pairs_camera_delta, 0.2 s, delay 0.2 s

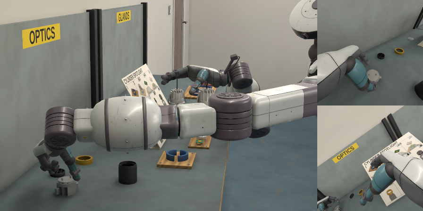R 75 -78 1938, -72 44 -54, -69 -36 62, 119, tips 21 -14 152, 30 130 154, 6 130 155. L -282 197 1524, 25 76 59, 85 11 -51, 49, tips 22 -11 153, 21 -105 155, 9 -54 93. Base. Camera 600, 1 -97 -22

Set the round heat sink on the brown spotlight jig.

R: position x=+0 y=+0 z=+0 thumb thumb_x=+0 thumb_y=+0 thumb_z=+0 index index_x=+0 index_y=+0 index_z=+0 middle middle_x=+0 middle_y=+0 middle_z=+0 | L: position x=+6 y=+23 z=+9 rotation rx=-3.5 ry=-1.4 rz=+2.2 grip=-5 thumb thumb_x=+0 thumb_y=-5 thumb_z=+0 index index_x=+0 index_y=+5 index_z=+0 middle middle_x=+0 middle_y=+0 middle_z=+0 | base forward=+0 left=+0 turn_left=+0.0
